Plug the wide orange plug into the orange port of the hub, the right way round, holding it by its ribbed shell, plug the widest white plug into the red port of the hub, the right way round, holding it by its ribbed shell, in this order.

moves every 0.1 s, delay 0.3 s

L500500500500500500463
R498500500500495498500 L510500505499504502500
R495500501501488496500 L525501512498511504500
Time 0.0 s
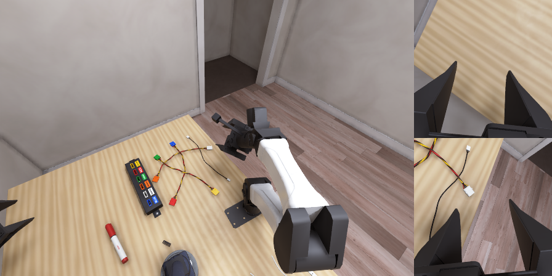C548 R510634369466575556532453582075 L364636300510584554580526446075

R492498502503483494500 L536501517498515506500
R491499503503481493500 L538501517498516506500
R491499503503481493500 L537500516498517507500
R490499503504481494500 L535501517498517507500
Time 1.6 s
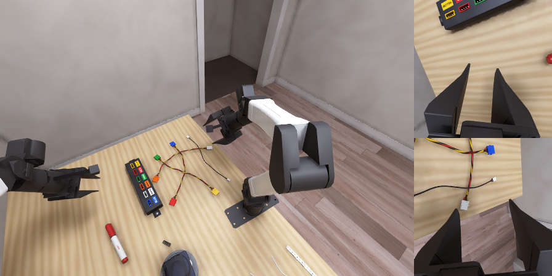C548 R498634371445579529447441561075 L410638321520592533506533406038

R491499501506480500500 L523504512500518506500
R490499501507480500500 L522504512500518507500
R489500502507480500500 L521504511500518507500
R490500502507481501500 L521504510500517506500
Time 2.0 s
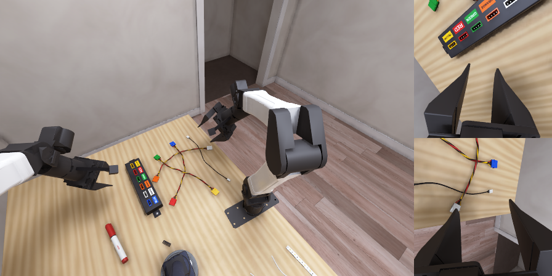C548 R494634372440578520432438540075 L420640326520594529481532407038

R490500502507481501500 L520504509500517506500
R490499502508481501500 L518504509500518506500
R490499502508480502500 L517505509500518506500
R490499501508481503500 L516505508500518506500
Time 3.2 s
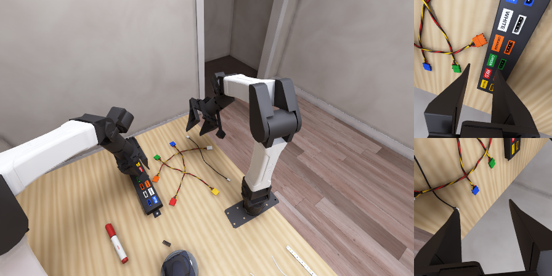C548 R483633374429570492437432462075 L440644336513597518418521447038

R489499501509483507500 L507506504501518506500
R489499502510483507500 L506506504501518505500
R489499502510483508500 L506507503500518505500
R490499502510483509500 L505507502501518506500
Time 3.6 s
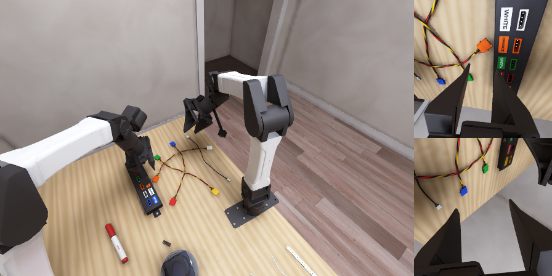C548 R479633374426565483456434440075 L444646338510598517406515469038

R490499501510484509500 L505507502501518506500
R489499501510484509500 L504507502501518506500
R489499502510485510500 L503508503501518506500
R489500502510485510500 L501508501502518506500
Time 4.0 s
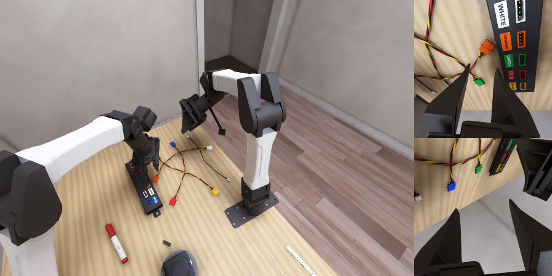C548 R476632375424560476475439425075 L446648339508598516401510490038

R491500501508489508500 L500506500501514504500
hold
L500503500500502501500
hold
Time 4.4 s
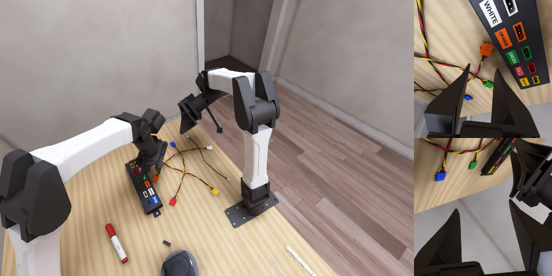C548 R472632376422554468499449414075 L447651339504598517401502515038

L500503500500501501497
L498506500498502500497
L496511501495504499500
L498516501495505499500
L498518501
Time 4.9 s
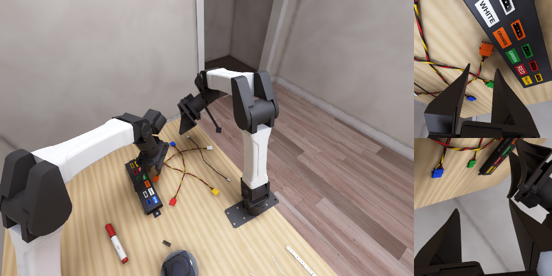C548 R471632376422553467505452413075 L447651339504598517402500521038

L498517501
L498516500
L499516500499500500500
L499517500
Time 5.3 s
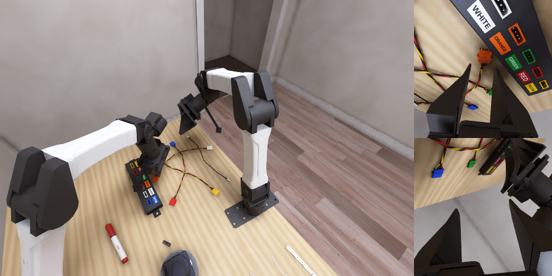C548 R471632376422553467505452413075 L446656339506599512403502526035

L498515500
hold
hold
L507500497500500499500
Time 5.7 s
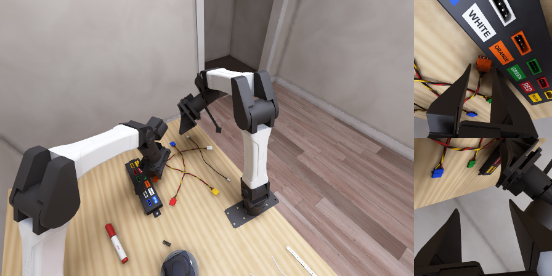C548 R471632376422553467505452413075 L446662340506599512403502526035

L514494495501501498500
L508495494
L500498494501500499500
L497501496
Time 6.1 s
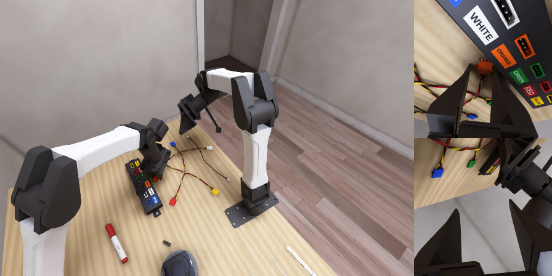C548 R471632376422553467505452413075 L448662339506599512403503526035

L501501498
hold
L501500500
hold
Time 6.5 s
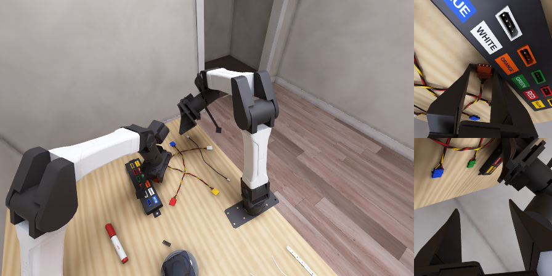C548 R471632376422553467505452413075 L448662337506599513403503526035

hold
L501500500500500499465
hold
hold
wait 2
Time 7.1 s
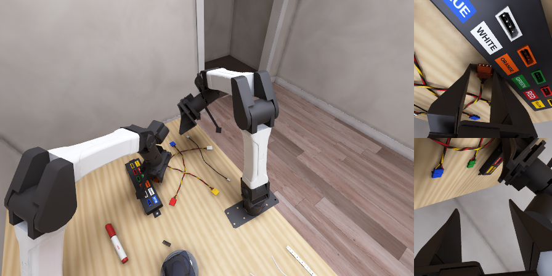C548 R471632376422553467505452413075 L448662337507599513403503526034

hold
R491501488500496502467 L501493500503501492500
R483503476501492503500 L502487500506502485500
R478504468501491504500 L500483499508503482500
R478502468501491504500 L500483499510503482500
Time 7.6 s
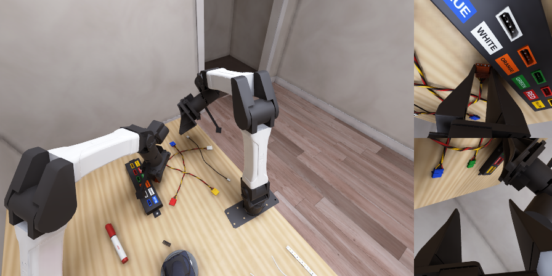C548 R471632376422553466505452413075 L448662337508599513404504526022

R479500469501491504500 L498483497511504483500
R479501470501491504500 L497484496512505484500
R479502470501490504500 L495485494513505485500
R479503470501490505500 L493486492513505485500
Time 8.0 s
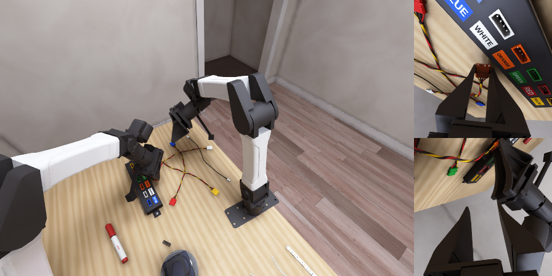C548 R462634364424549457518453414042 L448657336531592522408524531022

R479503470501489505500 L491487490514505486500
R480504471501489505500 L491488489515506487500
R480504471500489505500 L490488487516506488500
R481507472500489505500 L488487487517506489500
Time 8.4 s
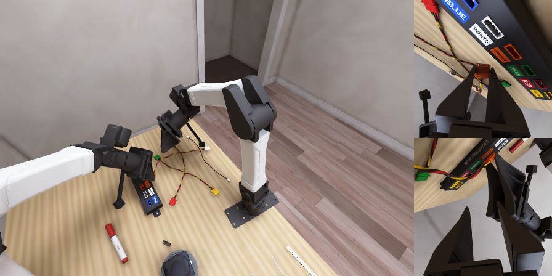C548 R455635354428546449531455416042 L446652334549581532415535540022

R483508474499489504500 L487488487517506490500
R484508476499489504500 L486490485517507491500
R485507478500489505500 L484491483518507492500
R485506480500489506500 L484492484517506493500
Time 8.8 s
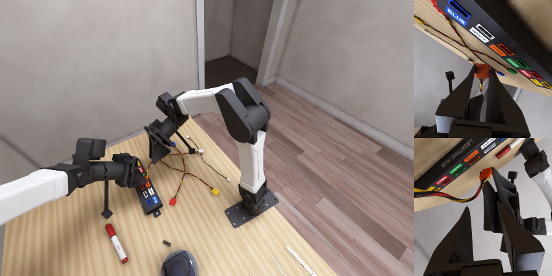C548 R447637342434542438548460422042 L441647329565562544426538556022

R485505482500489506500 L490494489512504495500
R487505484500489505500
R492503489500493503500
R496502495
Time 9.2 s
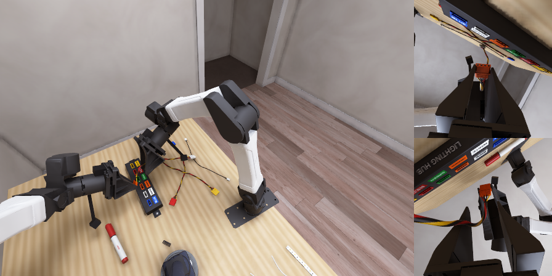C548 R442639333442537428561462431042 L435644323574544550435531569022

hold
hold
hold
hold
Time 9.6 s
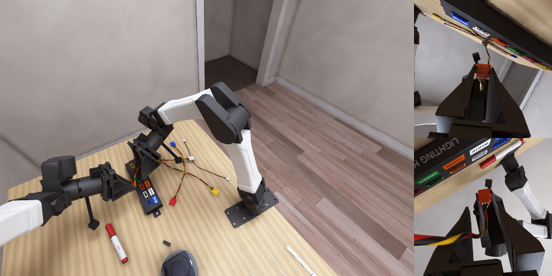C548 R439640330446535424568465436042 L435644322575542550436531570022

R495500491498499501492
R491500485497499501500
R492501484497499501500 L499499500
R494500489
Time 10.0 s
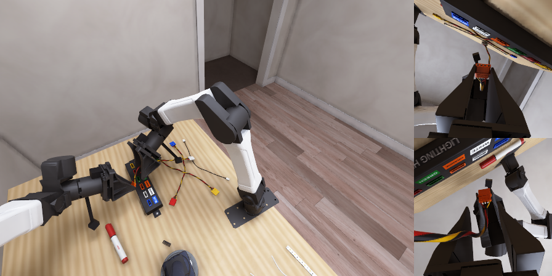C548 R439640330446535424568465436042 L435644322575542550436531570022

R497499494
hold
hold
R500498501498501501488
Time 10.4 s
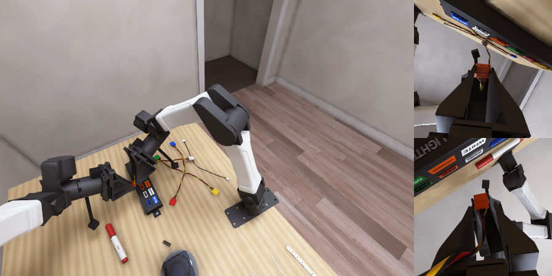C548 R436641325447532422569463438034 L435644322575542550436531570022

R500498503497503502500
R500498499
R499500497
R499502496499500500500
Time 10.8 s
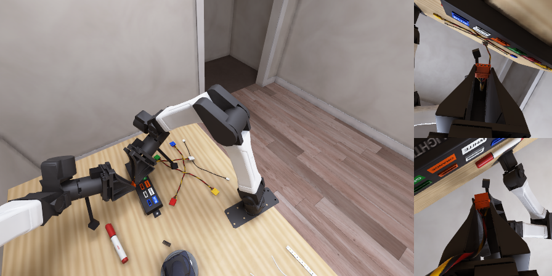C548 R436641325445531422568463437022 L435644322576542550436531570022

R499504495
R499502495
hold
hold
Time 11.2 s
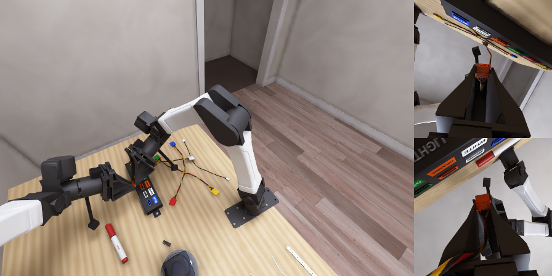C548 R435642324444530423568462437022 L435644322576542550436531570022

hold
hold
hold
R500500496500499500478
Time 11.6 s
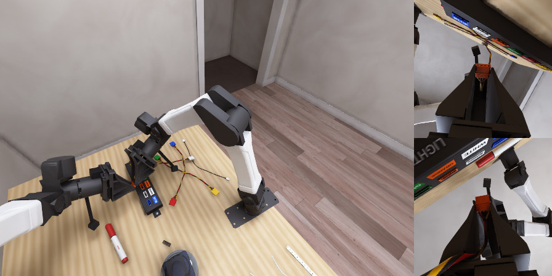C548 R435642324444529423567462436022 L435644322575542550436531570022

hold
hold
hold
hold
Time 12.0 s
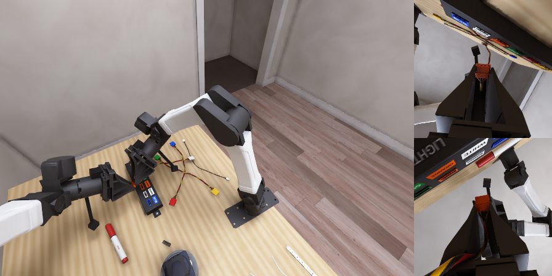C548 R435643324444529423567462436020 L435644322575542550436531570022

hold
L500499500502500500515
hold
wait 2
L495496499499497502500
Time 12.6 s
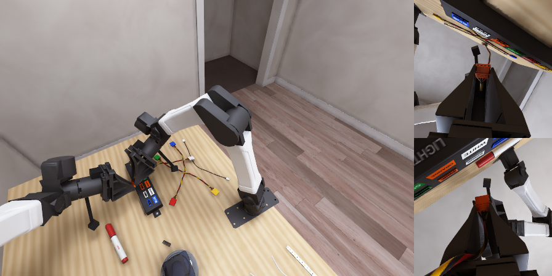C548 R435643324444529423567462436020 L435644322575542550436531570027

L488493495495491504500
R500500498503499498500 L482491491492486506500
R500502499508500493500 L478490490491484507500
R499502501513500489500 L477491490491484507500
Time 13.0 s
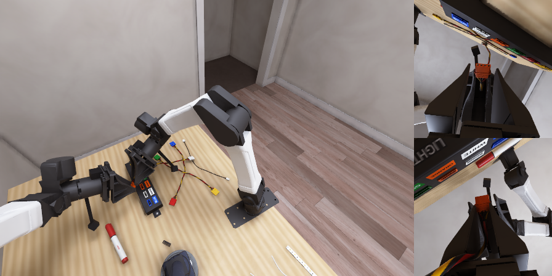C548 R435643324444529423567462436020 L434644321574543551435530569037

R499501503515500488500 L477492489491484507500
R499500504515500489500 L476492488490484507500
R500502503515500489500 L475491487490483507500
R500504503515500488500 L474491487490483508500
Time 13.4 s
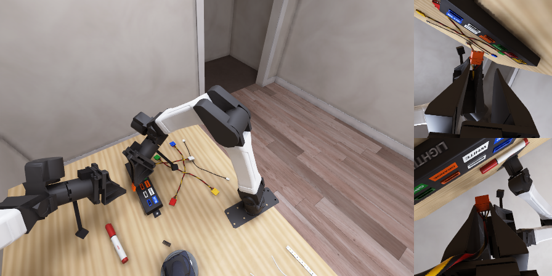C548 R435644324447542426564462433020 L427641318559556559420531551037

R500505502516500488500 L473492486490484508500
R501505502516500489500 L472493486490484507500
R501504502516500489500 L471493486491484507500
R501504503516500490500 L471493485491484508500
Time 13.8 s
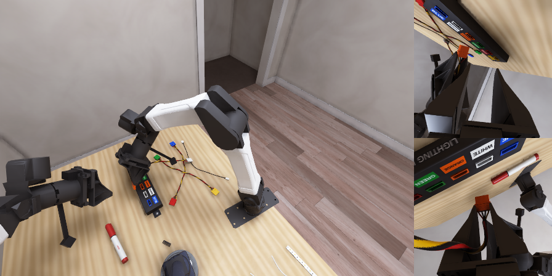C548 R435644325453561436559467426020 L418639313542567561409529531037

R500504502517500490500 L470493485490484508500
R501505502517500491500 L469494485490484508500
R500505502517499491500 L467494486490484508500
R501505503517499492500 L467495485490484508500
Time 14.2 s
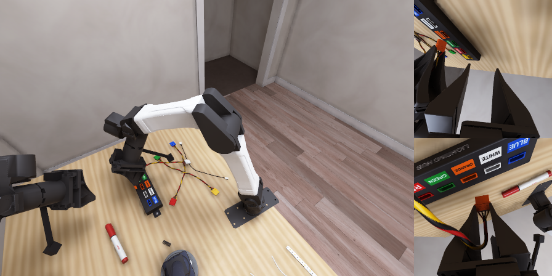C548 R435646327465582454555478419020 L406637307519580558402520504037

R501504502518499492500 L466496485490485508500
R501503501514500494500 L473497487492488506500
R500502500507500497500 L485498493495493503500
L495499497
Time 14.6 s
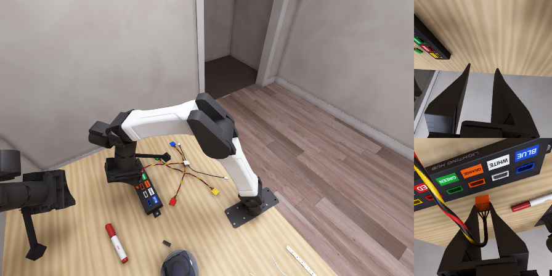C548 R435648328475594474554491416020 L393634301497588548402508481037

hold
hold
hold
R506503505500498500500
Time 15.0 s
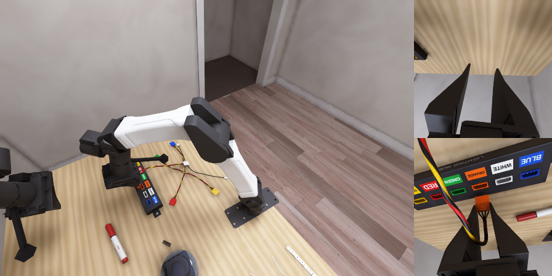C548 R436648329480597486554499416020 L386634298488591540405500470037

R511505509500495501500
R510508506500496500500
R505509503500498499500
R501507501
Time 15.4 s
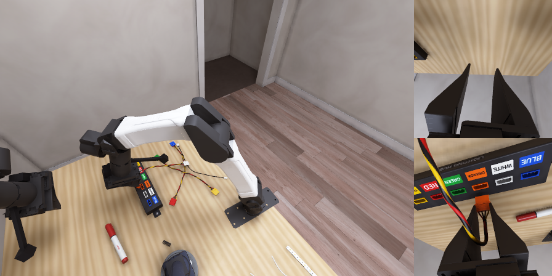C548 R436648329480597486554499416020 L386634298488591540405501470037

R500506501
R500506501
hold
hold
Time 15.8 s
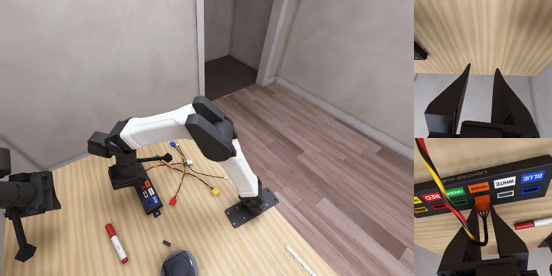C548 R439652331481597485558499418020 L387634298488591540404501470037

R495505502499500501500
R491505502499500502500
R489506499
R490506497
R493504501500500504500
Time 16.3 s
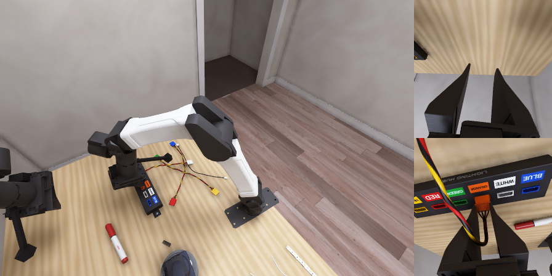C548 R439652331481597485558498418020 L386634298488591540405501470037

R495504502498500507500
R497505500495499512500
R498506500491499515500
R498508501490500516500
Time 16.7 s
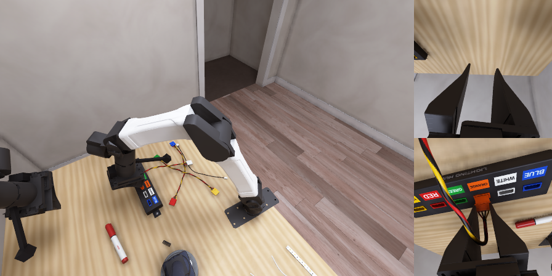C548 R438652330480597484557498418020 L386634298488591540405501470037

R498509501491500515500
R499511502493499512500
R499513502495499509500
R499512502497499505500
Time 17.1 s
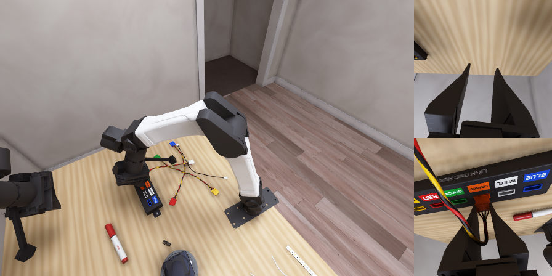C548 R438653330465590475556499417020 L386634298488591540405501470037

hold
R499511502
R499511502
hold
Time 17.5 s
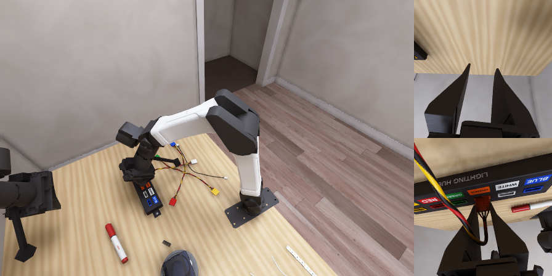C548 R439653331454583468556500417020 L386634298488591540405501470037

R500512502
R508517501502500494500
R517524499502500487500
R526531500503501481500
R535538499502501476500
R547546498500502473500
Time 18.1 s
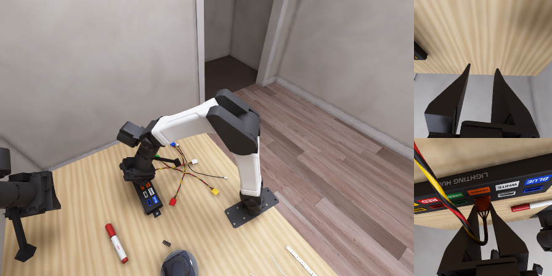C548 R439654330453582467557499418020 L386634298488591540405501470037

R560554497499502470500
R571562494498502467500
R582569492497503462500
R587571492498502458500
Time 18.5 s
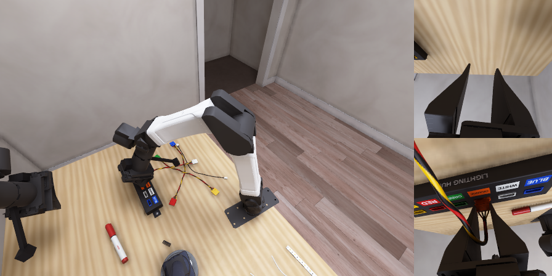C548 R439655331459586469556498417020 L386634298488591540405501470037

R590570492498502455500
R590569492498502455500
R590566493
hold
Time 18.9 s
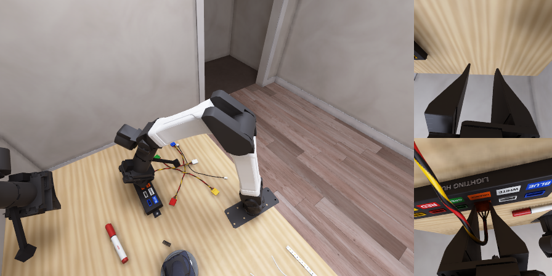C548 R440657331459586469556498417020 L386634298488591540405501470037

hold
R574556494499502464500
R558545496499502472500
R543537498499502479500
R530529498499501485500
R519518499499501491500
R509507499500500496500
R498495501500499502500
R488486503501499507500
R486484502501499508500
R486484503
R486484502
hold
R486483504501499508516
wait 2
R492489501
R494486502
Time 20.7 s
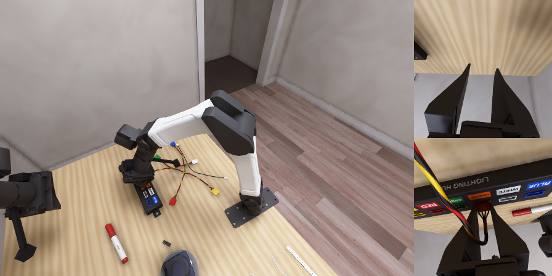C548 R438655331456584468557499418030 L386634298488591540405501470037

R503475507
R513463508
R519451506
R518449502
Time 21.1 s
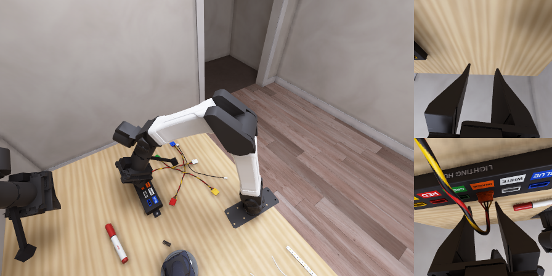C548 R436652331452582469557502418036 L386634298488591540405501470037

R512464499
hold
hold
hold
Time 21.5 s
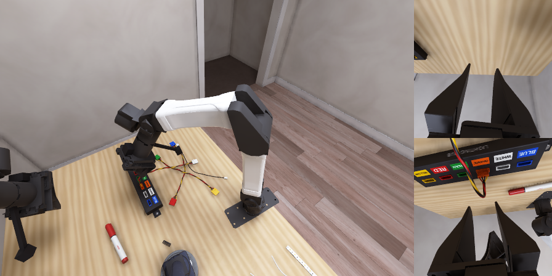C548 R441638333451581469557503418036 L386634298488591540405501470037

R519500514501501497500
R538503528503502494500
R551506535503503492500
R552509533503503491500
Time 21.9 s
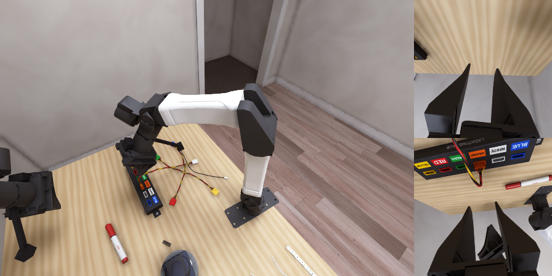C548 R443632333451581469557503418036 L386634298488591540405501470037

R552512533504503490500
R551515533504503489500
R550519532505504487500
R547523529506504485500
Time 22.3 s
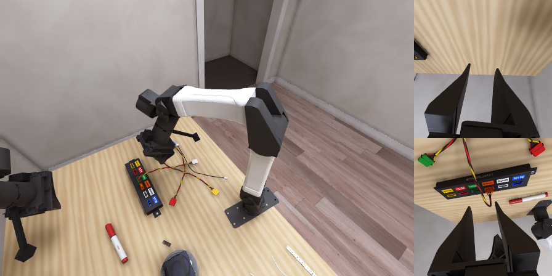C548 R460635345458587474554501416036 L386634298488591540405501470037

R537530522506505483500
R526534514506505483500
R514526507504503488500
hold
